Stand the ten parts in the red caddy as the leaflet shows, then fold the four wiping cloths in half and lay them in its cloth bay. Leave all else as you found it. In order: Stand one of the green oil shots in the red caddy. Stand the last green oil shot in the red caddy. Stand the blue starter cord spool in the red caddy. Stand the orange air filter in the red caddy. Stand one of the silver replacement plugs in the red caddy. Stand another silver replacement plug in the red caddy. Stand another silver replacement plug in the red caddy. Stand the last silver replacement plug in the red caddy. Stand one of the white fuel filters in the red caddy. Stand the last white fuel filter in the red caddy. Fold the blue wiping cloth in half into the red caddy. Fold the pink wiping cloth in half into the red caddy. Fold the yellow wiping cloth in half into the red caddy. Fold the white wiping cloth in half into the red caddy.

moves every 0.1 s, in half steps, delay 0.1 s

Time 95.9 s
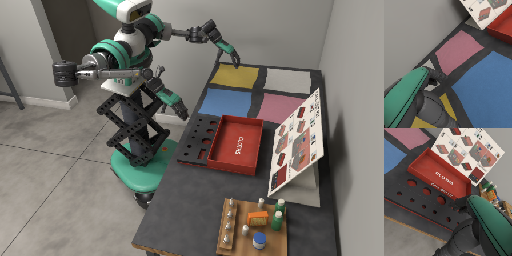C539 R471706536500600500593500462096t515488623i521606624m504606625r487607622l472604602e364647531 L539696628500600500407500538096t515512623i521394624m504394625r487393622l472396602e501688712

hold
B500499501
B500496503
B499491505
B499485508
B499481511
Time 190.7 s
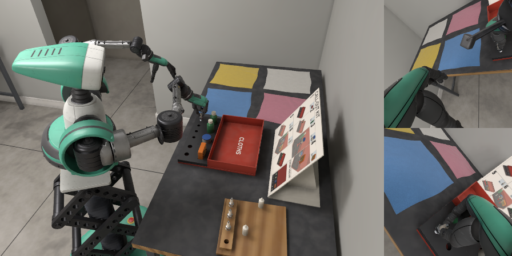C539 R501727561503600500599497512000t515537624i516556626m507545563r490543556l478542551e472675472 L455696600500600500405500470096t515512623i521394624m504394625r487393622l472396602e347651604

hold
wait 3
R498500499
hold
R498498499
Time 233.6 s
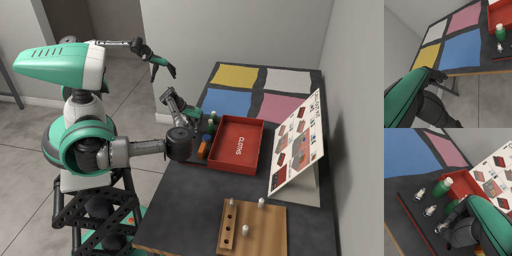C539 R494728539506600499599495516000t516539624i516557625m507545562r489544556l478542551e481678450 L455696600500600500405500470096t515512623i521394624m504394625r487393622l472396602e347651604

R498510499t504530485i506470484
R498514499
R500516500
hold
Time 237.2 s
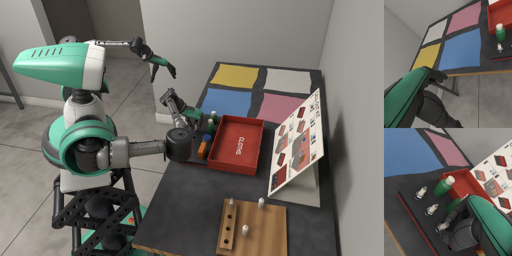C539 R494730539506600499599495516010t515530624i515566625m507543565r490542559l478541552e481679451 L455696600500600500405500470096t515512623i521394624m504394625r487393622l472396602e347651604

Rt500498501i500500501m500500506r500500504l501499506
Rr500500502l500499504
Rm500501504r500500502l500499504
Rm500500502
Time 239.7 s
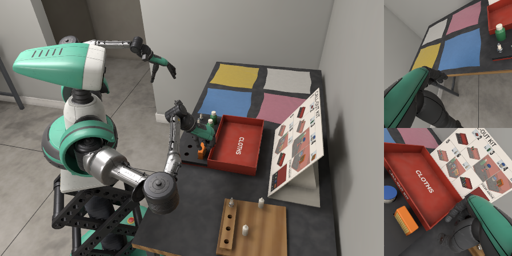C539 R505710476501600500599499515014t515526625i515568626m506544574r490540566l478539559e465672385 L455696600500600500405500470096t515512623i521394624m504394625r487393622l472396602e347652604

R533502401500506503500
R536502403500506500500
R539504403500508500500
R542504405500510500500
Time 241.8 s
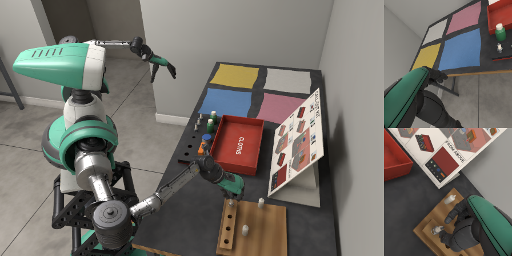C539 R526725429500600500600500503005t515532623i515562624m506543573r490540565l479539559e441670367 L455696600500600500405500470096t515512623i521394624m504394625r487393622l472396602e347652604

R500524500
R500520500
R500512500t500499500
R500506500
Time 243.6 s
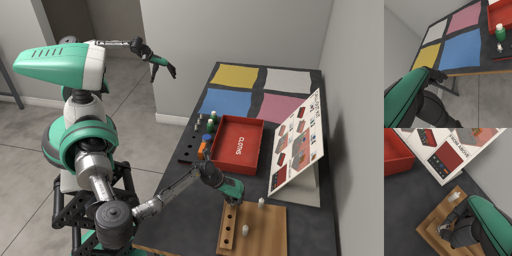C539 R526730429500600500600500503000t515537624i516556626m506543573r490540566l478539559e442671367 L455696600500600500405500470096t515512623i521394624m504394625r487393622l472396602e347652604

Rt504531484m500500497r500500497l501501497
Rt506531484i505469483m500500497r500500497l501501497
Rt507530485m500500497
Rm500500497r500500497l500500498
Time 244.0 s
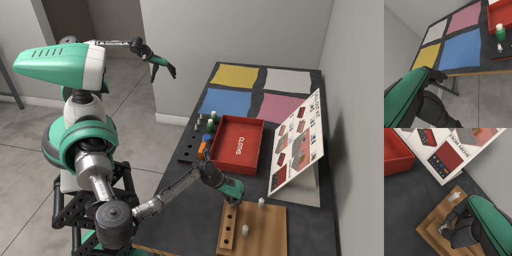C539 R526730429500600500600500503000t513539623i517556625m506544569r490540562l479540555e442671367 L455696600500600500405500470096t515512623i521394624m504394625r487393622l472396602e347652604

Rt508530485i506469483m500500497r500501497l500500498
hold
Rm500500497r500501497l500501498
R498492499
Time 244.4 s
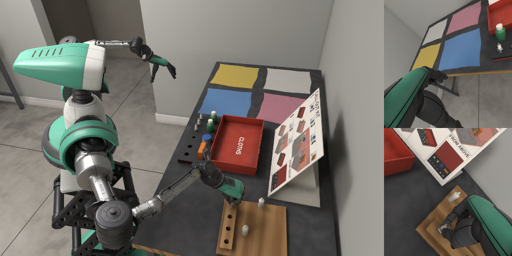C539 R526730429500600500600500503000t513539623i517555625m506544566r490541558l479540553e442671367 L455696600500600500405500470096t515512623i521394624m504394625r487393622l472396602e347652604

R498482499
R500464500t508531485m500501498r500501499l500501499
R499446502
R495430511500498500500
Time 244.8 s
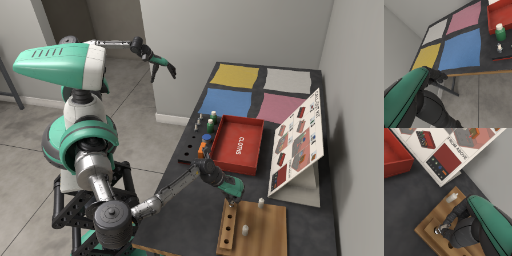C539 R526725429500600500600500503000t513539623i517555625m506544564r490542557l478541552e441670367 L455696600500600500405500470096t515512623i521394624m504394625r487393622l472396602e347652604

R489426526r500501499
R475446553499492502500
R463470577499488502500e531498515
R458488588500488500500e537498521
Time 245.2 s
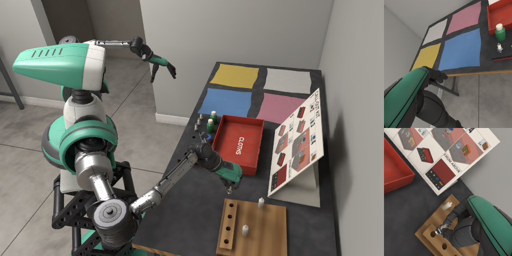C539 R522712437500600500600500507000t513539623i517555625m506545563r490542556l478542551e445670369 L455696600500600500405500470096t515512623i521394624m504394625r487393622l472396602e347651604

R457490592500488500500t509531484e543500525
R457496592500488503500e550504533
R459494593502488501500
R461494595500490500500
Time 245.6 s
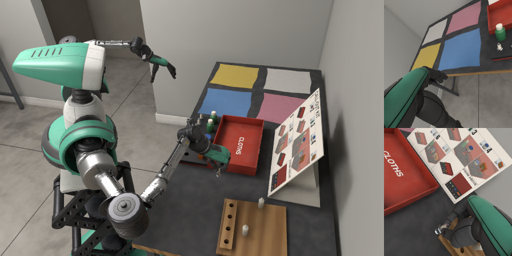C539 R513711456500600500599500516000t515538624i517556625m506545563r490543556l478542551e455670376 L455696600500600500405500470096t515512623i521394624m504394625r487393622l472396602e347651604

R463496594500492500500
R467496596
R470498596e564500576
R470498596
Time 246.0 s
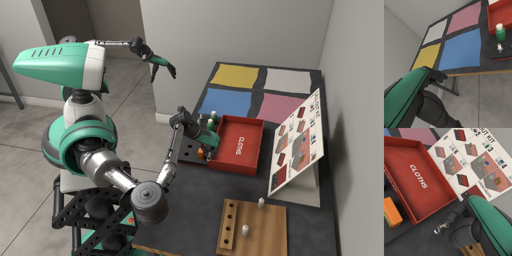C539 R506710477500600500598500521000t518538624i516556625m506545563r490543556l478542551e469671389 L455696600500600500405500470096t515512623i521394624m504394625r487393622l472396602e347651604

R470498596t504530485
R471498597
R473500598
R473500598e533494599
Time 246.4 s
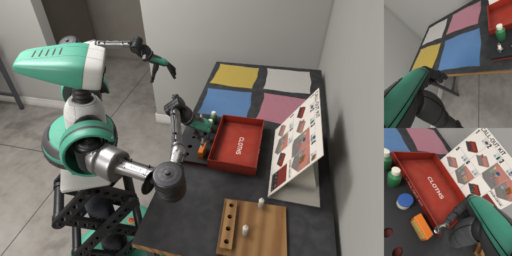C539 R500710497500600500598500520000t518538624i516556625m506545563r490543556l478542551e479672409 L455696600500600500405500470096t515512623i521394624m504394625r487393622l472396602e347652604

R471498597
R472498595
R473504594t502530485
R478526577
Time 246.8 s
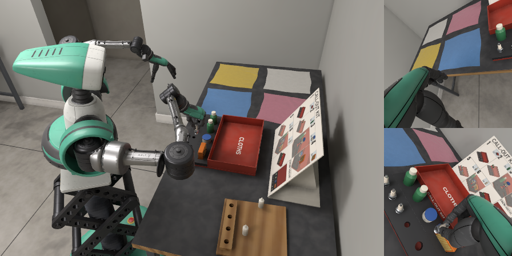C539 R494710518499600500598501520000t518538624i516556625m506545563r490543556l478542551e483671431 L455696600500600500405500470096t515512623i521394624m504394625r487393622l472396602e347651604

R484550555e498516555
R492562526
R498558506
R500542497
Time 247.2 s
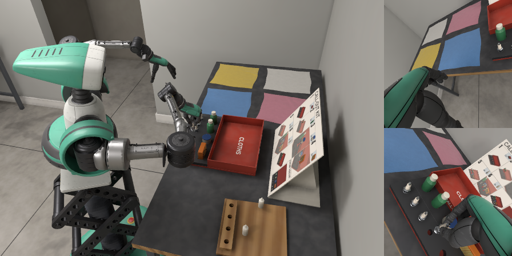C539 R491720528499600500598501520000t518538624i516556625m506545563r490543556l478542551e483676438 L455696600500600500405500470096t515512623i521394624m504394625r487393622l472396602e347652604

R500526497
R500510500
hold
hold
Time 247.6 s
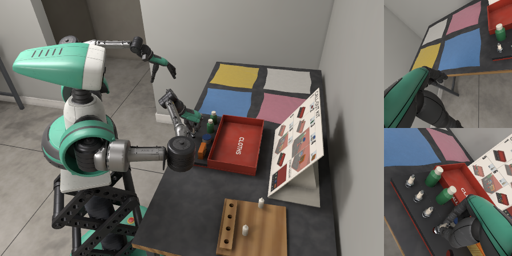C539 R492725528499600501598500521000t518538624i516556625m506545563r490543556l478542551e483678438 L455696600500600500405500470096t515512623i521394624m504394625r487393622l472396602e347652604

R498500499498500499500
Rt501530485
hold
hold
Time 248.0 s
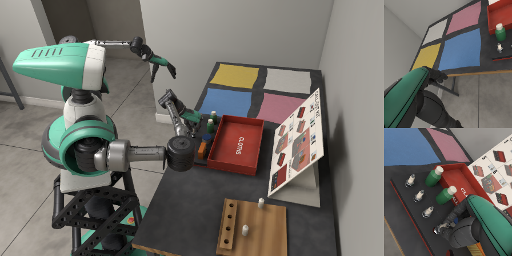C539 R491725528500600500598500520000t517539624i516556625m506545563r490543556l478542551e483678438 L455696600500600500405500470096t515512623i521394624m504394625r487393622l472396602e347652604

R497500500501500491500
R494504501500500483500
R496504502499500487500
hold
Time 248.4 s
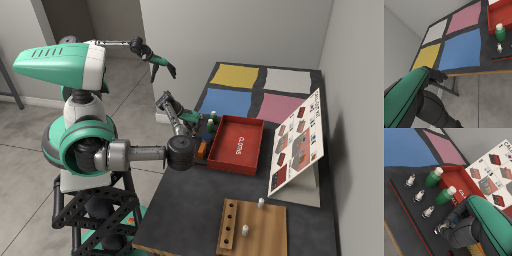C539 R491726528507600500598493521000t516539624i516556625m506545563r490543556l478542551e483678439 L455696600500600500405500470096t515512623i521394624m504394625r487393622l472396602e347652604

R501502498
R501504498
R500506500
R500506500i507468482
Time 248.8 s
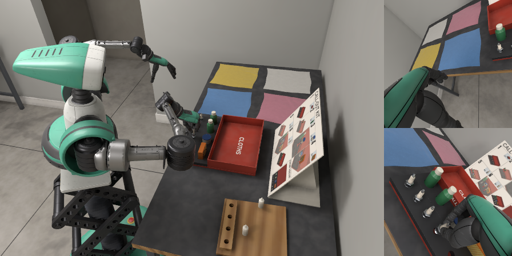C539 R491727528508600500598493521000t516539623i516556625m506545563r490543556l478542551e483678439 L455696600500600500405500470096t515512623i521394624m504394625r487393622l472396602e347652604

R498508499
R498508499
R500508500
R500508500
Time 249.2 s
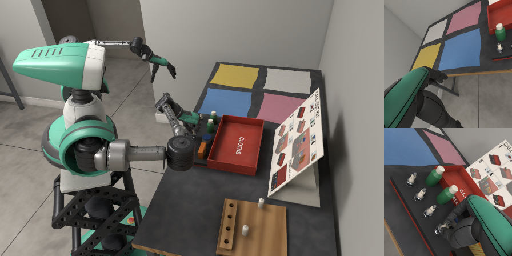C539 R491728528508600500598492521000t516539623i516556625m506545563r490543556l478542551e483679439 L455696600500600500405500470096t515512623i521394624m504394625r487393622l472396602e347652604

hold
R500498500
hold
hold
hold
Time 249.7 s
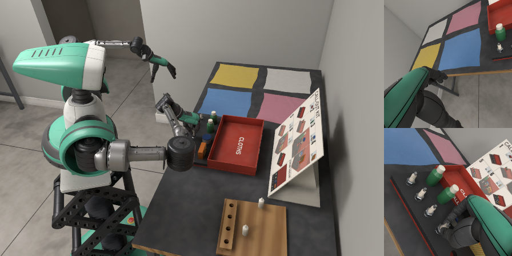C539 R491728528507600500598493521000t516539624i516556625m506545563r490543556l478542551e483679439 L455696600500600500405500470096t515512623i521394624m504394625r487393622l472396602e347652604

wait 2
R498500499
R498504499
R500510497
R501516498
R500514500
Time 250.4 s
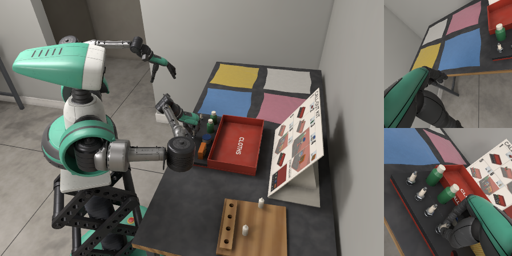C539 R491730528508600500598492520000t516539623i516556625m506545563r490543556l478542551e482680439 L455696600500600500405500470096t515512623i521394624m504394625r487393622l472396602e347651604

hold
R500510500
R500512500
hold
R500514500
Rt503529486
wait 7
R500502500
